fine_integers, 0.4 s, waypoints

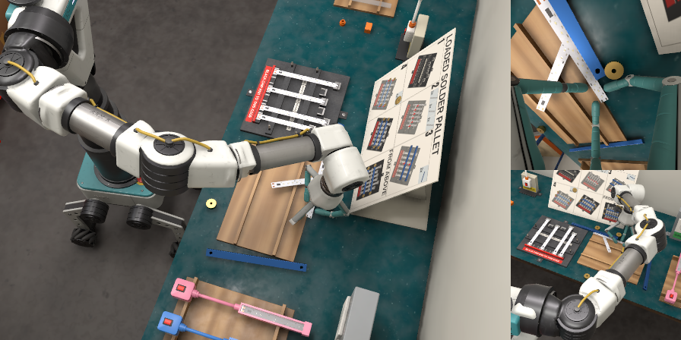R 673 -258 -13, -25 6 -97, 35 -92 -15, 32, tips 0 -22 167, 19 11 167, -20 11 167. Base. Camera 674 -792 1253, -10 45 -89, 99 15 -4
67345,-25752,-1334,-29595,-5689,3634,3183,0,-2215,16720,1911,1112,16728,-1975,1115,16740,0,0,0

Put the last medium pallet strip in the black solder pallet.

67366,-25719,-1422,-29677,-5625,3508,2165,0,-1612,16719,1507,911,16724,-1577,910,16734,2,6,1
